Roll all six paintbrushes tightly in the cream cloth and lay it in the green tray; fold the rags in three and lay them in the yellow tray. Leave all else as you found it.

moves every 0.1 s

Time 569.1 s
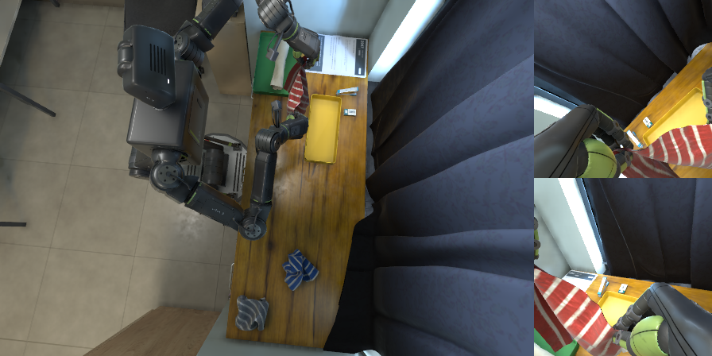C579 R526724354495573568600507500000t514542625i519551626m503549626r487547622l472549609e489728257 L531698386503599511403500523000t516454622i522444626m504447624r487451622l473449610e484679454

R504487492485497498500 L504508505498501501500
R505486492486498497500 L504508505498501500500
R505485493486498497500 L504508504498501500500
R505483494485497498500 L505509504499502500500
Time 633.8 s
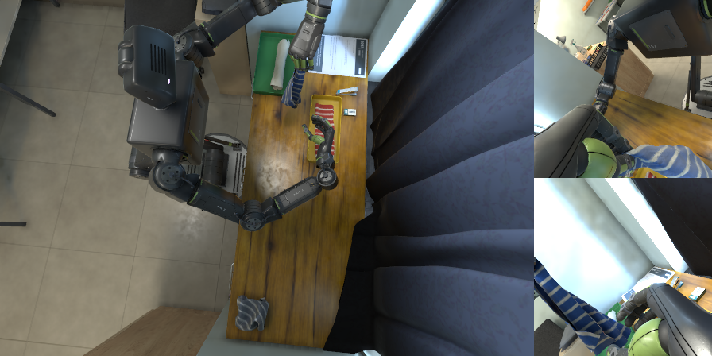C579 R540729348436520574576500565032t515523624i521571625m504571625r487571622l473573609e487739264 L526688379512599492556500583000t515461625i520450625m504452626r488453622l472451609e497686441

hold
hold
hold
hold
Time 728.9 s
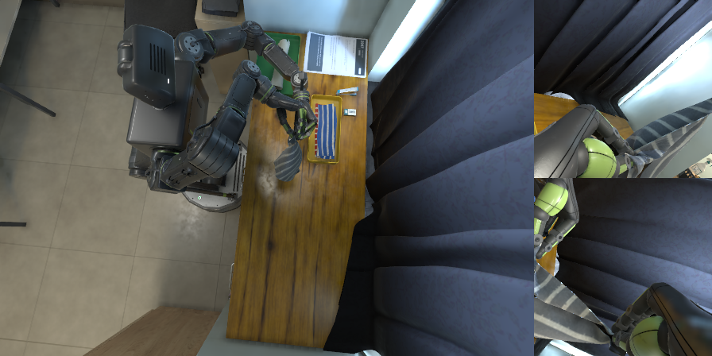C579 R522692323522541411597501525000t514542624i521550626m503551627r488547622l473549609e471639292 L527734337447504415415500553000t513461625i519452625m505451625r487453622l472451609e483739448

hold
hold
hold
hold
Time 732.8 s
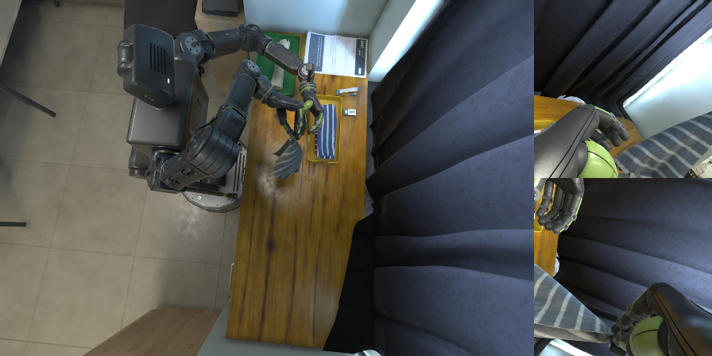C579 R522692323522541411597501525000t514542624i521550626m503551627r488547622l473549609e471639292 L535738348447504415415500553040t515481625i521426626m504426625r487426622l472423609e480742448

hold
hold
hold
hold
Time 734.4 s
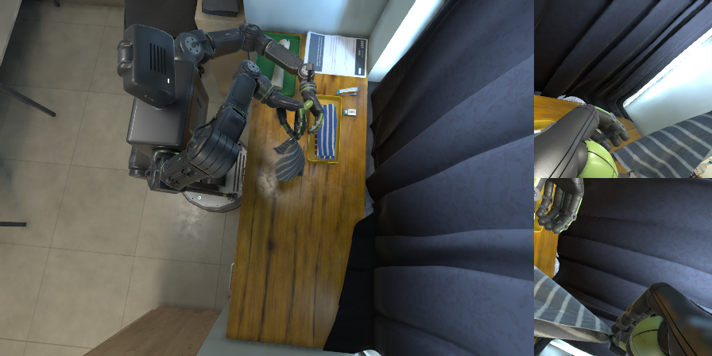C579 R522692323522541411597501525000t514542624i521550626m503551627r488547622l473549609e471639292 L535738348447504415415500553040t515481625i521426626m504426625r487426622l472423609e480742448

hold
hold
hold
hold
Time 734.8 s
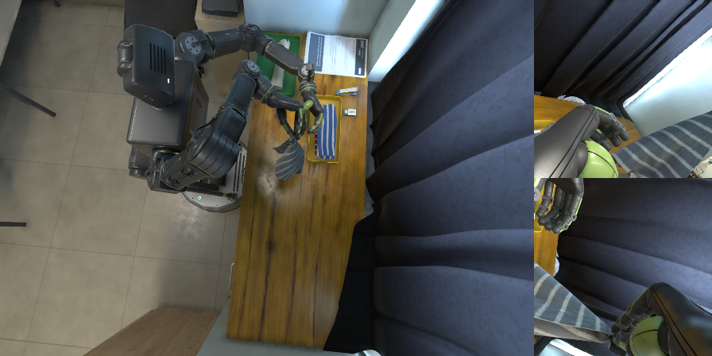C579 R522692323522541411597501525000t514542624i521550626m503551627r488547622l473549609e471639292 L535738348447504415415500553040t515481625i521426626m504426625r487426622l472423609e480742448

hold
hold
hold
hold
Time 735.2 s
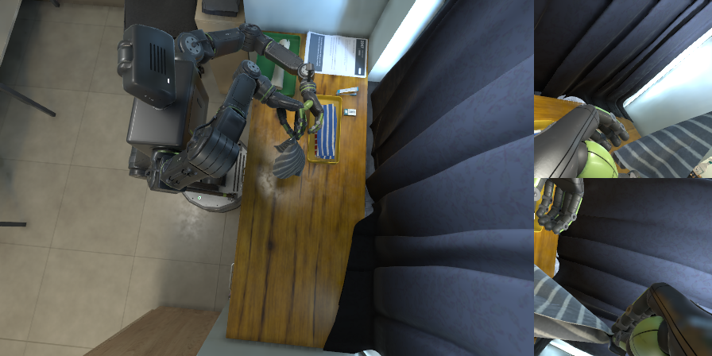C579 R522692323522541411597501525000t514542624i521550626m503551627r488547622l473549609e471639292 L535738348447504415415500553040t515481625i521426626m504426625r487426622l472423609e480742448

hold
hold
hold
hold
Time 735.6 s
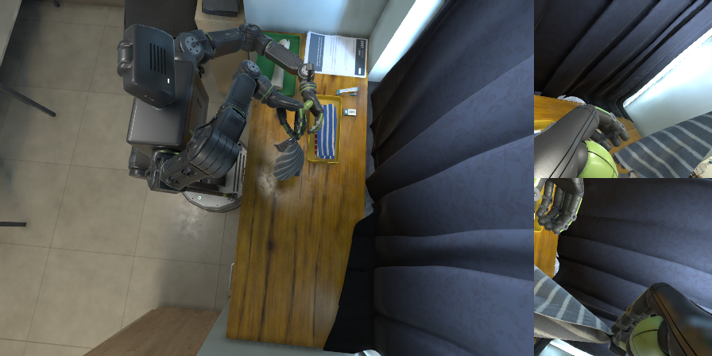C579 R522692323522541411597501525000t514542624i521550626m503551627r488547622l473549609e471639292 L535738348447504415415500553040t515481625i521426626m504426625r487426622l472423609e480742448

hold
hold
hold
hold
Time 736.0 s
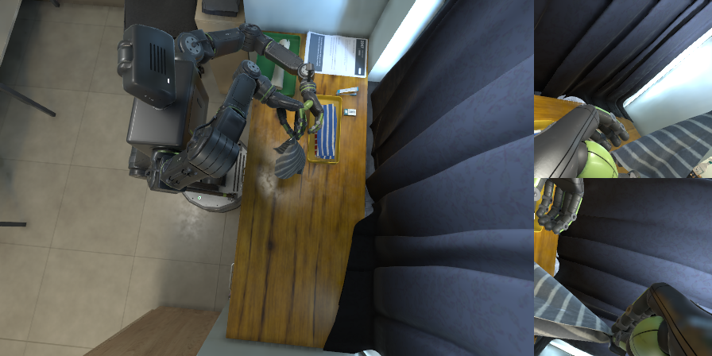C579 R522692323522541411597501525000t514542624i521550626m503551627r488547622l473549609e471639292 L535738348447504415415500553040t515481625i521426626m504426625r487426622l472423609e480742448

hold
hold
hold
hold
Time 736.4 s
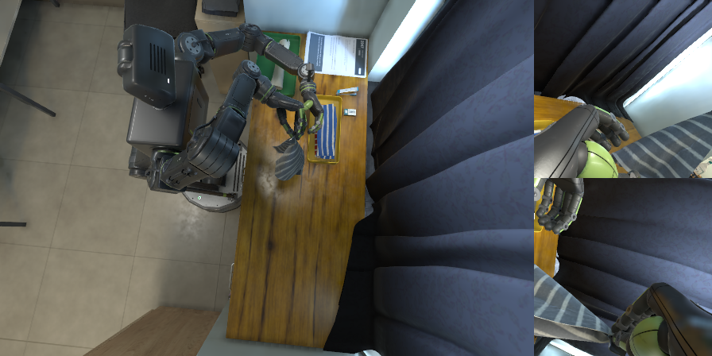C579 R522692323522541411597501525000t514542624i521550626m503551627r488547622l473549609e471639292 L535738348447504415415500553040t515481625i521426626m504426625r487426622l472423609e480742448

hold
hold
hold
hold
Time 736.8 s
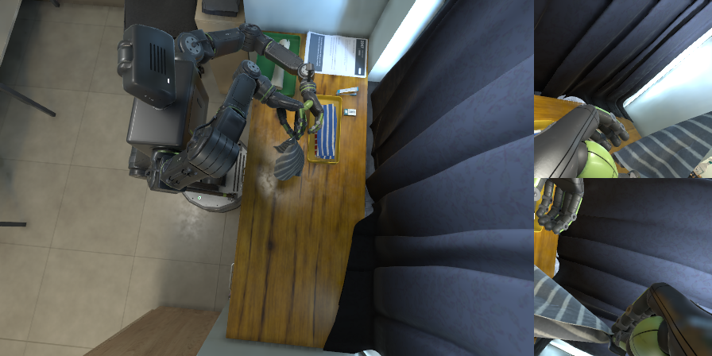C579 R522692323522541411597501525000t514542624i521550626m503551627r488547622l473549609e471639292 L535738348447504415415500553040t515481625i521426626m504426625r487426622l472423609e480742448

hold
hold
hold
hold
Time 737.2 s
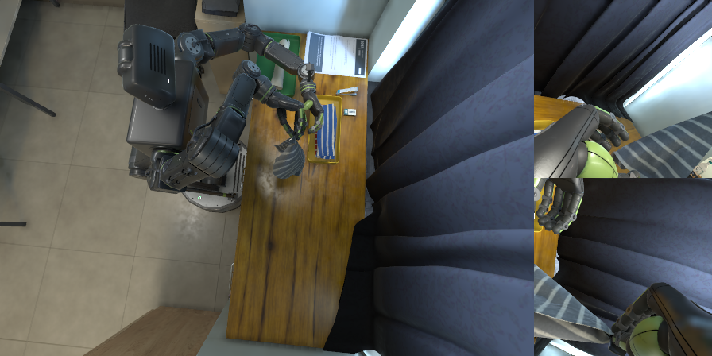C579 R522692323522541411597501525000t514542624i521550626m503551627r488547622l473549609e471639292 L535738348447504415415500553040t515481625i521426626m504426625r487426622l472423609e480742448

hold
hold
hold
hold
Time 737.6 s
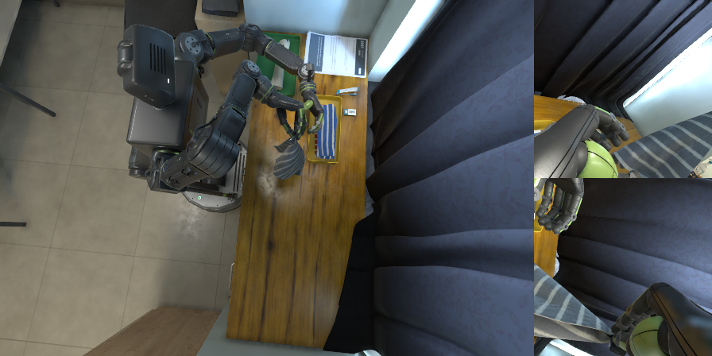C579 R522692323522541411597501525000t514542624i521550626m503551627r488547622l473549609e471639292 L535738348447504415415500553040t515481625i521426626m504426625r487426622l472423609e480742448

hold
hold
hold
hold
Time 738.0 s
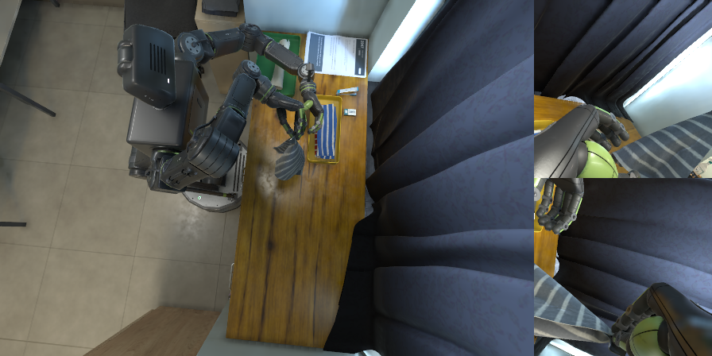C579 R522692323522541411597501525000t514542624i521550626m503551627r488547622l473549609e471639292 L535738348447504415415500553040t515481625i521426626m504426625r487426622l472423609e480742448

hold
hold
R500499498500502500500 L498499498500498500500
R501499497500505500500 L497498498501497500500t500499500l500501500
R502499496500507499500 L495498497502495500500
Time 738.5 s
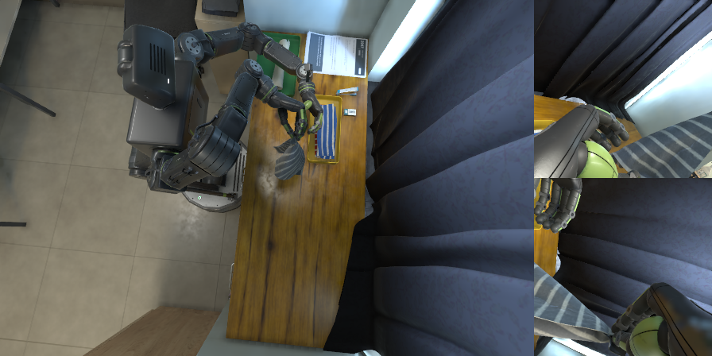C579 R522692322518541410598501520000t514542624i521550626m503551627r488547622l473549609e471639293 L534738348450505414414500550040t515481625i521426626m504426625r487426622l472423609e479742449

R503499495501509499500 L493498497502493500500t501498500i500501500r500501500
R504499494501511500500e511509505 L491498496502491499500t500499500m500501500
R504499493501513500500e517515503 L491497495503489499500t500499500m499500500l500501500
R505499492500514499500e518517503 L490497494503488499500i500501500m500501500
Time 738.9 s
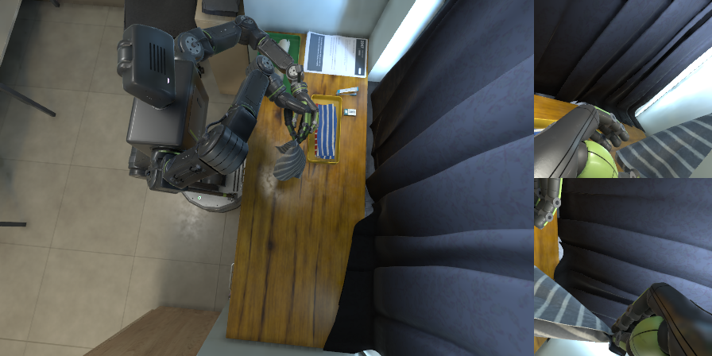C579 R524692320505542409600500505000t514542624i521550626m503551627r488547622l473549609e476643295 L532737346461508408408499540038t515479625i521427625m504426625r487426622l472424609e476739454

R505499491500515499500e512512507 L490497494503489499500t500499500r500501500l500502500
R505499492500515500500e504505512 L490497494503489499500i500501500m500501500
R505499492501514500500e500501514 L489496494503489499500
R505498492501513499500e498500514 L489495494502489499500t500494499i500503500m500501500
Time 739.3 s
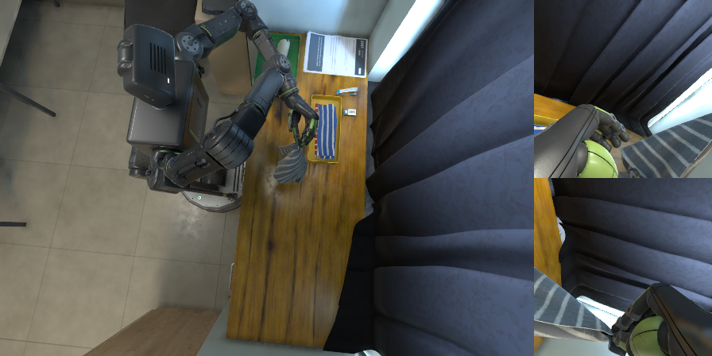C579 R526692317483543411598500481000t514542624i521550626m503552627r488547622l473549609e478646299 L528736344478512403402499522036t515478625i521428625m504427625r487427622l472426609e477727460

R505498492500513499500e499501514 L491495495502490499500t500499500i500502500m500502500r500501500l500501500e515452503
R505499492500513499500e499502515 L491498495502490499500i500501500e513463498
R505500492501513500500e500503516 L490499495503489499500t500501500r500501500e512470494
R504500492501512500500e500504515 L491498495503490499500
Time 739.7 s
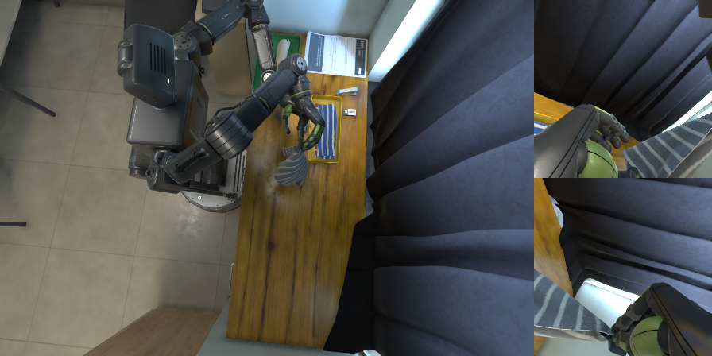C579 R528692314468543416593500464000t514542624i521550626m503552627r488547622l473549609e478647305 L525736342492515401400500508033t515477624i521429625m504429625r487428622l472426609e483709460

R503499493500511499500e500504513 L492498495503491500500
R502498495500508499500e500504511 L494499496502493500500
R501499496501506500500e501503508 L495498497502495500500
R500499497e501502505
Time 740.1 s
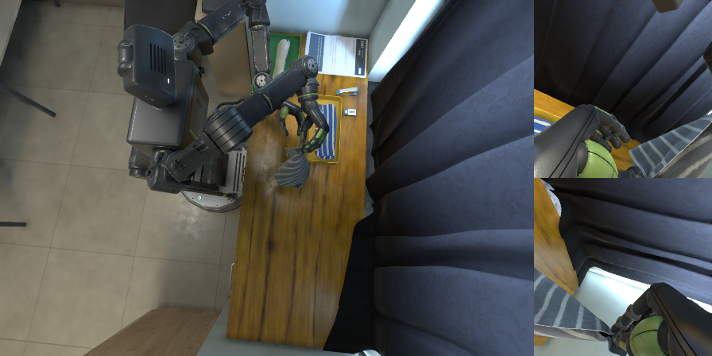C579 R529692312457544421588500452000t514542624i521550626m503552627r488547622l473549609e478648309 L524736341503519402400499497032t515477624i521429625m504429625r487428622l472426609e486705457

R500499498500501499500 L498499498
hold
R499499499500500500500
hold
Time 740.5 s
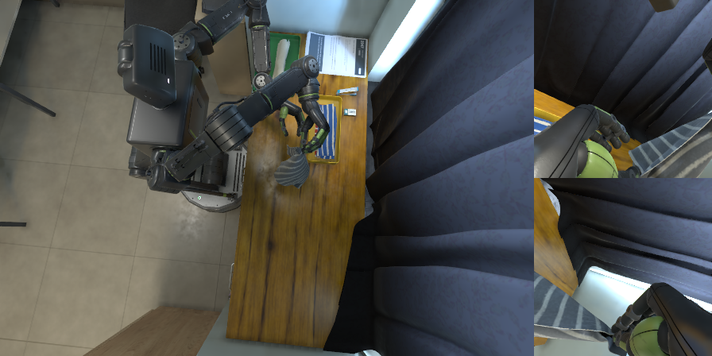C579 R529692312457544421587500451000t514542624i521550626m503552627r488547622l473549609e478648310 L523736341503519402400499497032t515477624i521429625m504429625r487428622l472426609e486705457

hold
hold
hold
R498499499
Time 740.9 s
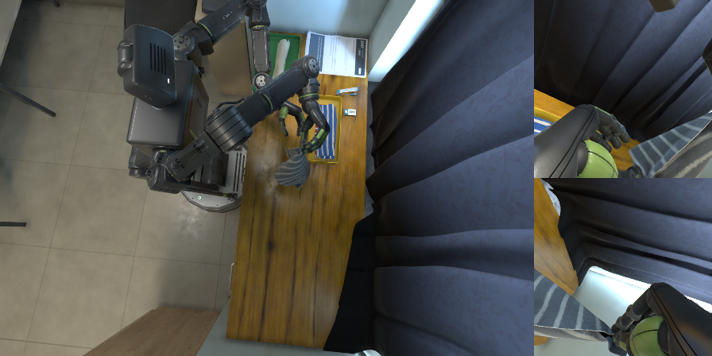C579 R529692312457544421587500451000t514542624i521550626m503552627r488547622l473549609e478648310 L523736341503519402400499497032t515477624i521429625m504429625r487428622l472426609e486705457

hold
hold
hold
hold
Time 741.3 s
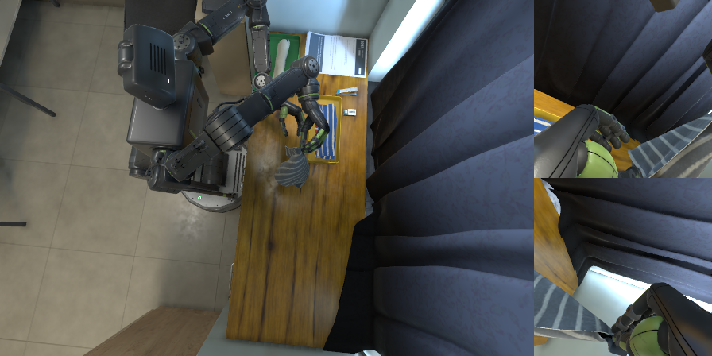C579 R529692312457544421587500451000t514542624i521550626m503552627r488547622l473549609e478648310 L523736341503519402400499497032t515477624i521429625m504429625r487428622l472426609e486705457

hold
hold
hold
hold
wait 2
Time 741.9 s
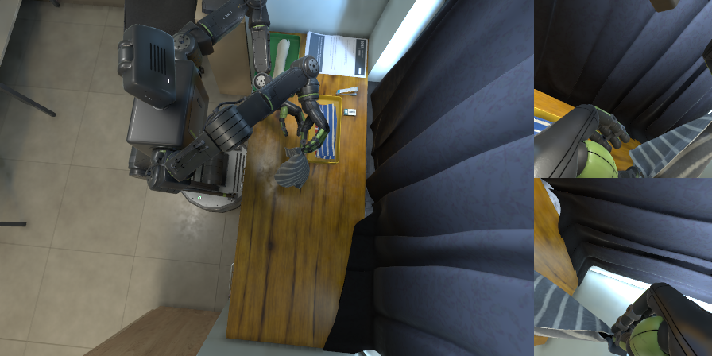C579 R529692312457544421587500451000t514542624i521550626m503552627r488547622l473549609e478648310 L523736341503519402400499497032t515477624i521429625m504429625r487428622l472426609e486705457

L497498497i500501500m500501500r500501500l500501500
L495498495500499499500m501500500
L493498492m500501500
L492498490501499500500
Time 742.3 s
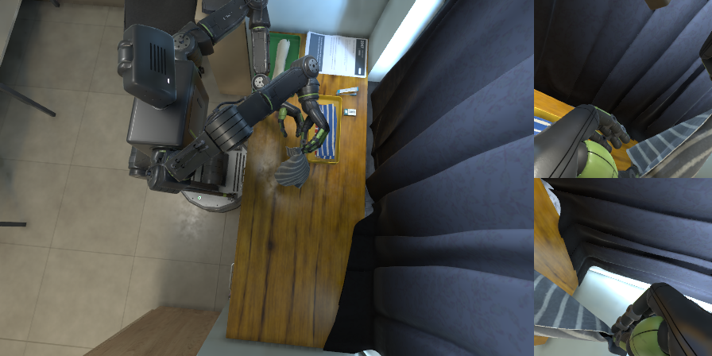C579 R529692312457544421587500451000t514542624i521550626m503552627r488547622l473549609e478648310 L522735339504519402400500496031t515476624i521430625m504430625r487429621l472427609e488705455

L491498487501498500500t500496500i500503500
L490499485501498500500t500499500i500501500
L491500483501499500500
L493500482501499499500i500499500
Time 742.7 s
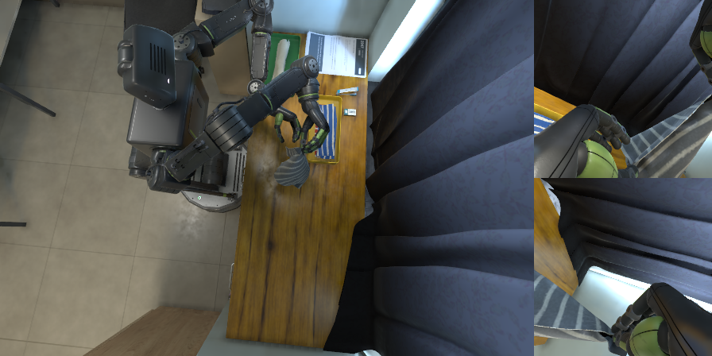C579 R529692312457544421587500451000t514542624i521550626m503552627r488547622l473549609e478648310 L519735333506520402400500494029t515475624i521432625m504430625r487429621l472427609e493705449

L496501482t500501500i500499500
L498501482
L499501484
L499501487
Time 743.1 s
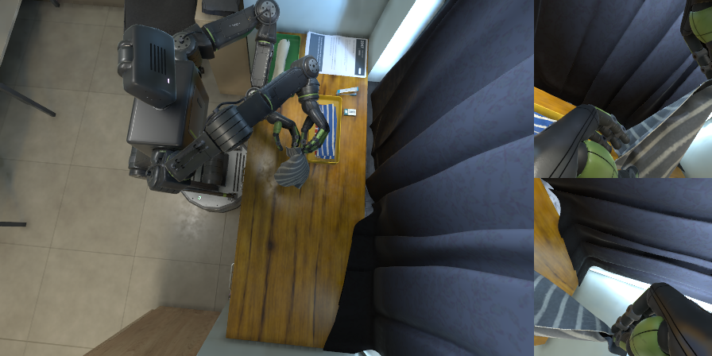C579 R529692312457544421587500451000t514542624i521550626m503552627r488547622l473549609e478648310 L518736326507521402400501493030t515476624i521431625m504430625r487429621l472427609e498706442

L499501490
L499500493
L499499496
L499499498
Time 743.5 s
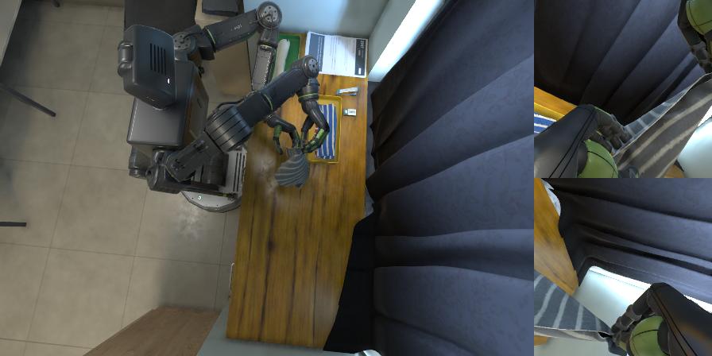C579 R529692312457544421587500451000t514542624i521550626m503552627r488547622l473549609e478648310 L518737323507521402400501493030t515476624i521431625m504430625r487429621l472427609e500707439

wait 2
Li500502500m500501500r500501500l500501500
Lt500498500r500502500l500503500
Lt501492499i500504499m500502500
Lt500497500i500502500m500501500
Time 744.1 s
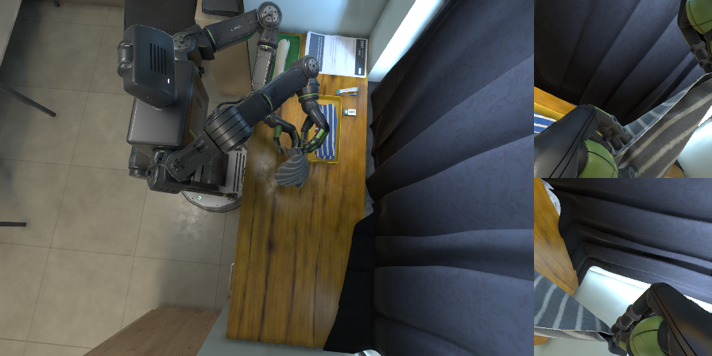C579 R529692312457544421587500451000t514542624i521550626m503552627r488547622l473549609e478648310 L518737323507521402400501493024t515472624i521434625m504432625r487431621l472430609e500707439

Lt500494499i500504499m500502500r500507500l501506500
Lt499500500i500501500m500501500
Lt501492498i500504499m500503499l500505500
L499500499500500501500t500499501i500503501m500505500r500504500l500504500
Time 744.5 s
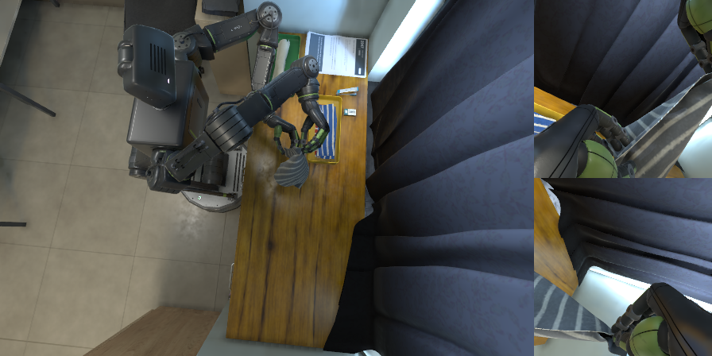C579 R529692312457544421587500451000t514542624i521550626m503552627r488547622l473549609e478648310 L518737323507521402400501493016t516467623i521437625m504434625r487438621l472436609e500707439

Lt500499501r500504500l500504500
Lt499500502i500503501m500504501r500505500l500505500
Lt500497500i500506500m500504500r500505500l500505500
Lt500495500i500506500m500505500r500505500l500506500
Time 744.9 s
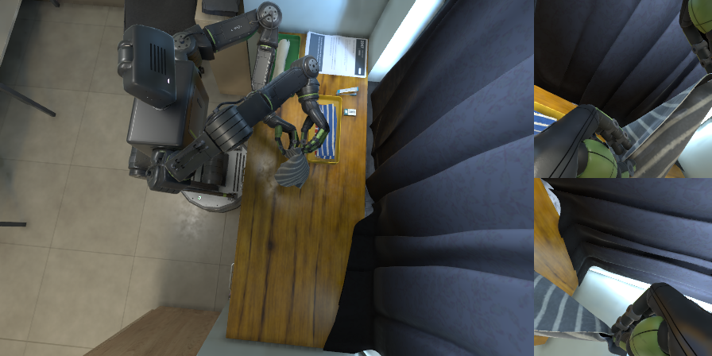C579 R529692312457544421587500451000t514542624i521550626m503552627r488547622l473549609e478648310 L518737323507521402400500493010t515466624i521442626m504440625r487444622l472442609e500707439

Lt500495500i500507500m500505500r500505500l500506500
L500499500t500496500i500506500m500505500r500505500l500506500
Lt500495500i500507499m500505500r500505500l500506500
L499499499t500495500i500507498m500505500r500506500
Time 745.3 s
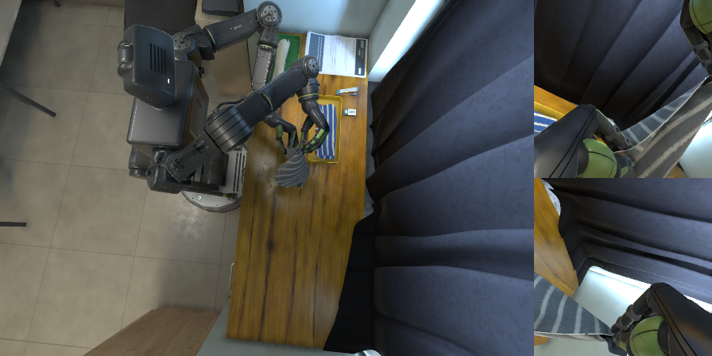C579 R529692312457544421587500451000t514542624i521550626m503552627r488547622l473549609e478648310 L518737324507521402400500493000t515462625i521448626m504446625r487450622l472449610e500707439

Lt500494500m500505500
Lt500493499m500506499
Lt500496499i499503499m500504499
Lt501488496i499507498m500503498
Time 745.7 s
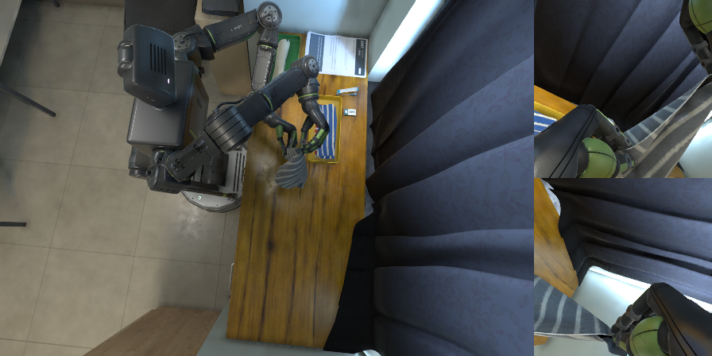C579 R529692312457544421587500451000t514542624i521550626m503552627r488547622l473549609e478648310 L518737323507521402400500493000t515461626i521448626m504450626r487453622l472451610e500707439

Lt502480492i498512496m501505497
Lt503474489i498514494m501506497
Lm501506497
hold
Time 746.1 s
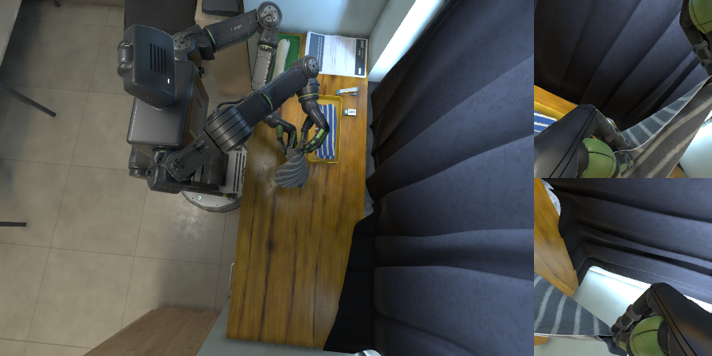C579 R529692312457544421587500451000t514542624i521550626m503552627r488547622l473549609e478648310 L518737323507521402400500493000t514460625i519448626m504450625r487454622l472451610e500707439

hold
hold
hold
hold
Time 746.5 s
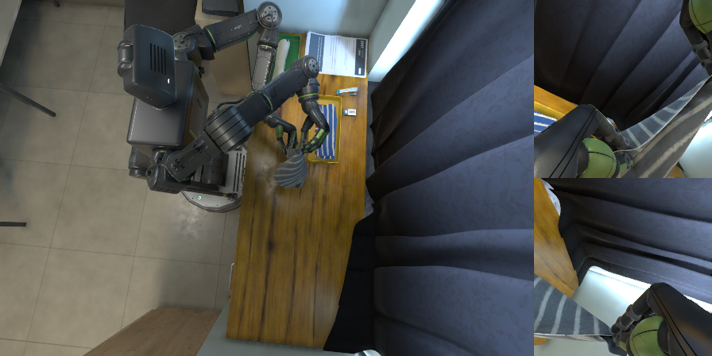C579 R529692312457544421587500451000t514542624i521550626m503552627r488547622l473549609e478648310 L518737323507521402400500493000t514460625i519448626m504450625r487454622l472451610e500707439

hold
hold
hold
hold
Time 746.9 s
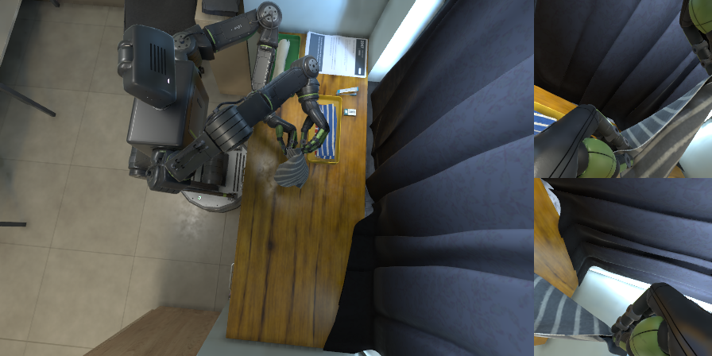C579 R529692312457544421587500451000t514542624i521550626m503552627r488547622l473549609e478648310 L518737323507521402400500493000t514460625i519448626m504450625r487454622l472451610e500707439

hold
hold
R499500499501499499500 L501498502500502500500
R498501499503498499500 L503496506501505500500
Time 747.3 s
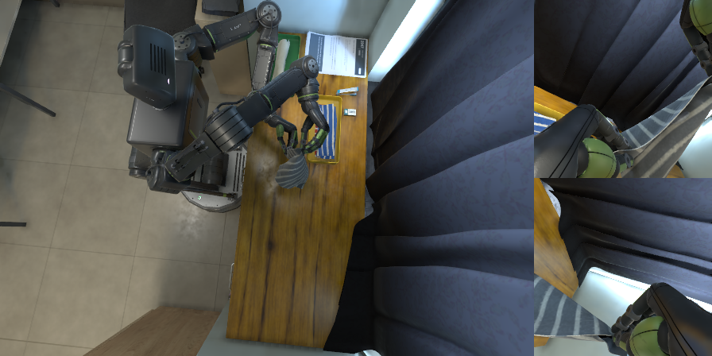C579 R529692312457545421588500452000t514542624i521550626m503552627r488547622l473549609e478648310 L518737324506521402400500494000t514460625i519448626m504450625r487454622l472451610e499707440

R498501500505497498500e502498488 L505494511501508499500
R498501501507496497500 L507492514501510499500
R498503502509494496500e503498479 L509491518502512500500
R497504502511493496500e504499474 L511489520502515499500e480488526
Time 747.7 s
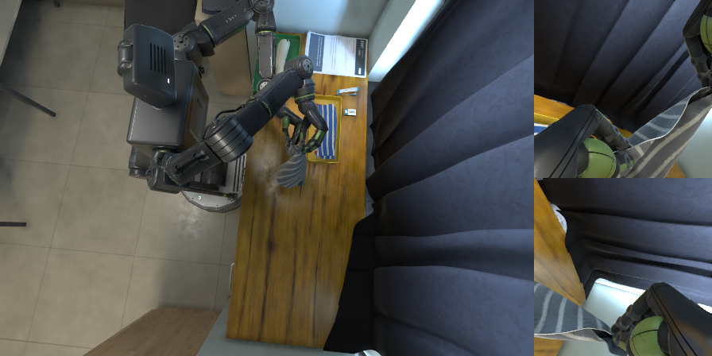C579 R529694313466556424591501459000t514542624i521550625m503551627r488547622l473549609e478646303 L522734331489522403401500511000t514459625i519448626m504450625r487454622l472451610e493703449

R498504501511493496500e504501473 L511489521502516499500e480496524
R498504502511493496500e501499477 L512490521503516500500i501515494
R498504503511493496500 L511491522503516500500
R498503504511493496500 L511490524503516499500
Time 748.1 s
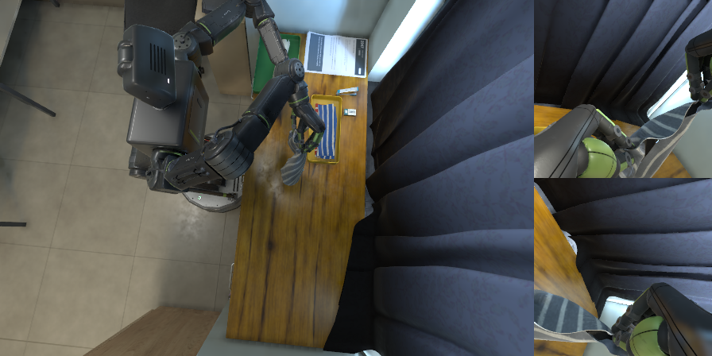C579 R529697315476568430595501468000t514542624i521550625m503551627r488547622l473549609e478646293 L526730339470525408405501531000t516458625i524449626m504450625r487454622l472451610e485707458

R498503505512493496500 L510490524504514499500
R498504505512494496500 L507489521506512498500
R498504505512494497500 L505488518509507496500
R499503506512494498500 L504487518512502494500
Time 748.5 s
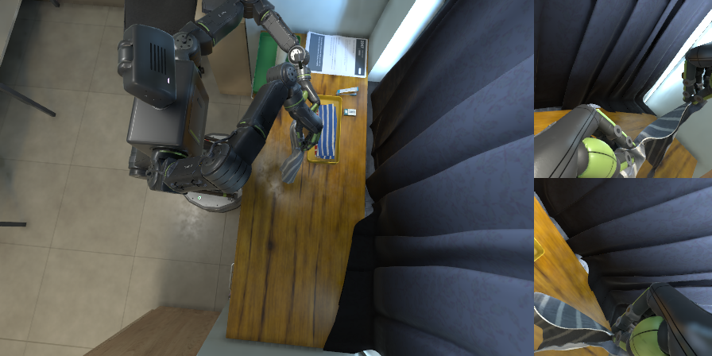C579 R530699319487581443598501479000t514542624i521550625m503551627r488547622l473549609e477645285 L530726351457537418412500547000t516458625i526449626m504450625r487454622l472451610e482710461

R499503507513495498500 L503487518514499493500
R498503508513495498500 L503488519514499492500
R499504508513495498500 L503488518514499492500i494514494
R499504509513495499500 L503488518514499493500e494478504
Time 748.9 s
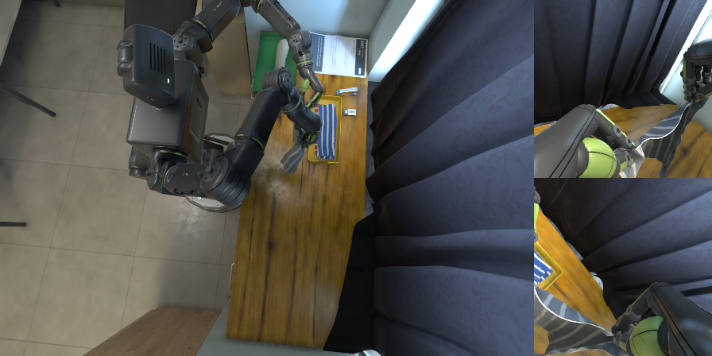C579 R530702323493591459599502487000t514542624i521550625m503551627r488547622l473549609e477646277 L532722360463557427411500545000t515457625i523448626m504450625r487454622l472451610e479700464

R499504509513495499500 L502488518515499493500e494479503
R500503509512495498500e503511484 L503488518515499493500e494481502
R499504510512495498500e504513484 L502489518514499493500e494484502
R499502510513495498500 L502488518514499492500
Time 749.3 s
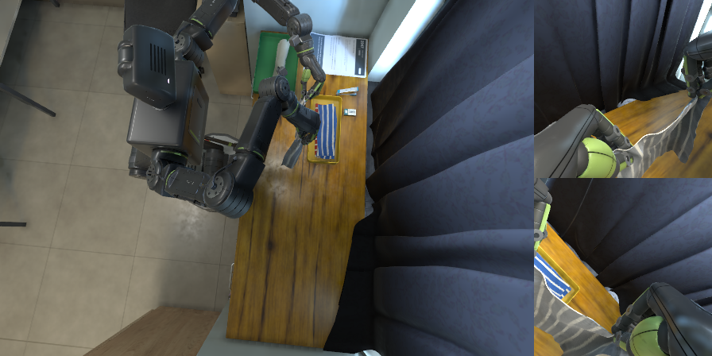C579 R530703328497596473600501494000t514542624i521550625m503551627r488547622l473549609e478650271 L534719367470573439410500544000t514457624i521448626m504451625r487454622l472451610e476691465

R500503510512496499500 L501490516515499493500
R501503510510497499500 L501491514515498494500
R501504510508497499500 L500491513515497494500
R500503510508498500500 L500491513515497494500
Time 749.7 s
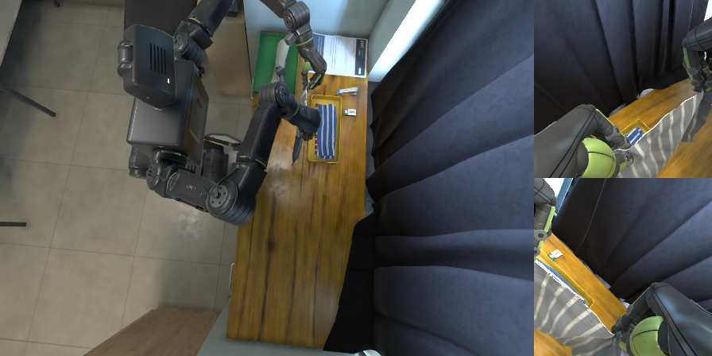C579 R531706334500599489600500500000t514542624i521550625m503551627r488547622l473549609e480653267 L535715376480589458409499541000t514457624i521448626m504451624r487454622l472451610e474686465

R500502510508498500500 L500491513515497494500
R500503510508499500500 L500492513514497494500
R501503510507499500500 L500492513514496494500
R501503511507498500500 L500492513515496494500
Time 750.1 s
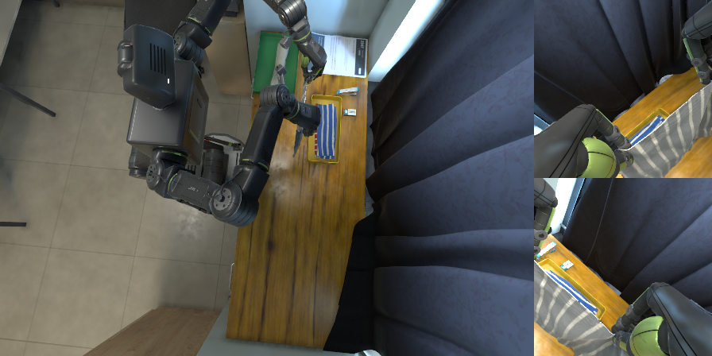C579 R532707338499600499600501501000t514542624i521550625m503552627r488547622l473549609e481656265 L536713382489596474407499536000t514457624i521448626m504451624r487454622l472451610e474681464

R501503511508498500500 L500492512515496494500e499484495
R500503510508498500500 L500492512514496495500
R500502508507499500500 L499493511513497495500
R500502507505499500500 L499495508511498496500
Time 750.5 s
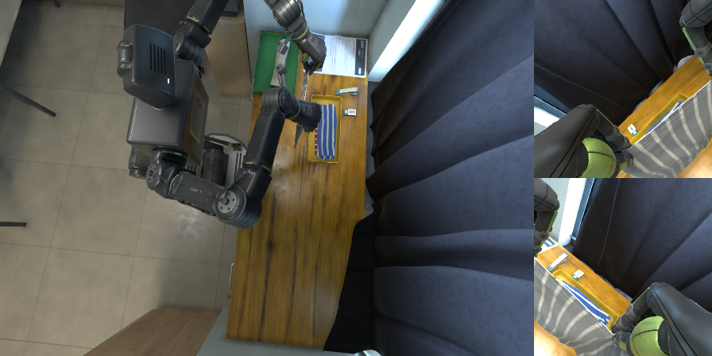C579 R532709344499599511600501504000t514542624i521549625m503552627r488547622l473549609e483659264 L537710389498600497405500531000t514457624i521448626m504451624r487454622l472451610e473675462

R500501505504499500500 L500495506508498497500
R500500504503499500500 L500496504506499498500
L499498502
hold
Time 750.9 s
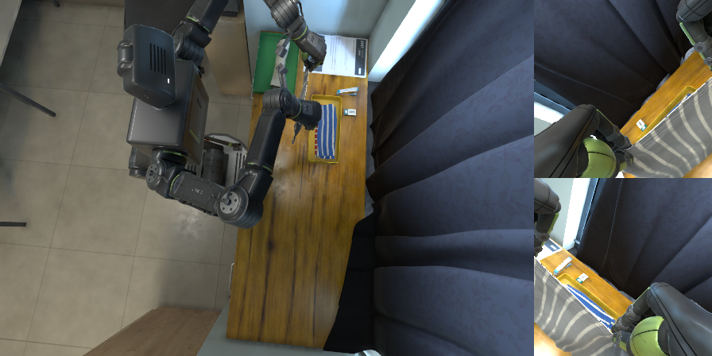C579 R533709346498599514600501505000t514542624i521549625m503552627r488547622l473549609e484660264 L537709391501600504404500530000t514457624i521448626m504451624r487454622l472451610e473674461

hold
hold
hold
L499498499
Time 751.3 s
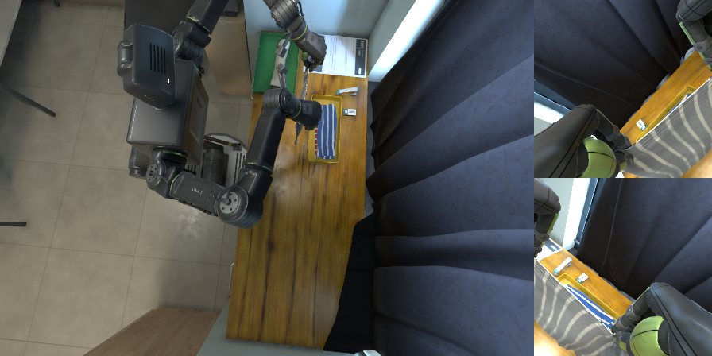C579 R533709346498599514600501505000t514542624i521549625m503552627r488547622l473549609e484660264 L537709391501600503404500530000t514457624i521448626m504451624r487454622l472451610e473674461

hold
hold
hold
hold
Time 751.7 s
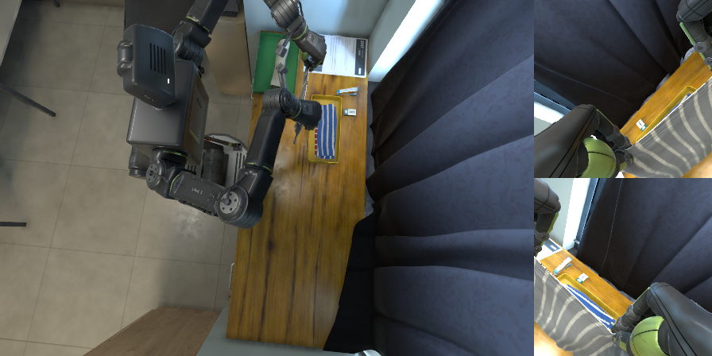C579 R533709346498599514600501505000t514542624i521549625m503552627r488547622l473549609e484660264 L537709391501600503404500530000t514457624i521448626m504451624r487454622l472451610e473674461

hold
hold
R502500498 L501500499
R505500498 L504500498
R509500498 L508501498
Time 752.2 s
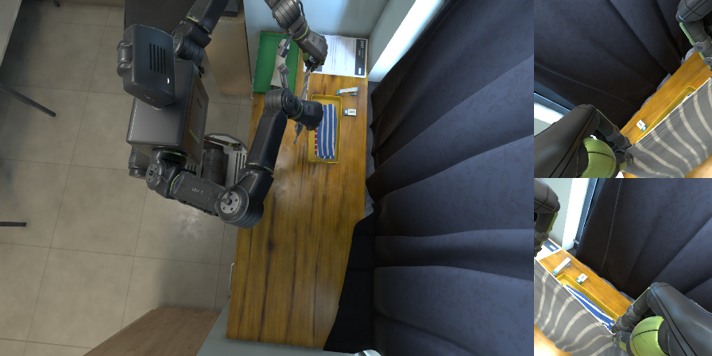C579 R534709345498599514600501505000t514542624i521549625m503552627r488547622l473549609e484660264 L539710391501600503404500530000t514457624i521448626m504451624r487454622l472451610e474674461

R512500497 L511502497
R515500497500500499500 L514502497
R518500497 L516502497
R519501496 L517502497
